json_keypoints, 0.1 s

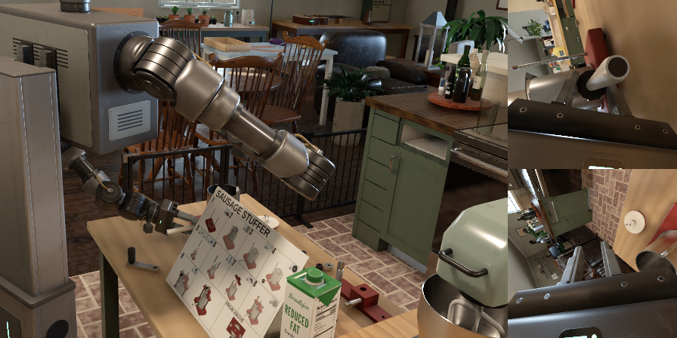R 545 -190 320, 82 0 -58, -58 0 -82, 29. L 438 -29 57, 53 -81 -26, 16 39 -91, 45. Base. Camera -721 -1045 852, 77 53 -36, 59 -80 7
{"right": {"points": [446.6, -189.6, 389.0, 558.7, -189.6, 339.7, 530.7, -189.7, 300.0]}, "left": {"points": [375.0, 68.0, 87.8, 443.6, -16.5, 27.8, 433.2, -41.8, 86.3]}, "base": [0.0, 0.0, 0.000]}

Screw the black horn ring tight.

{"right": {"points": [446.9, -189.6, 388.9, 558.9, -189.6, 339.5, 531.0, -189.7, 299.9]}, "left": {"points": [367.6, 47.5, 114.8, 447.6, -8.4, 39.9, 430.8, -49.1, 72.2]}, "base": [0.1, 0.0, 0.000]}
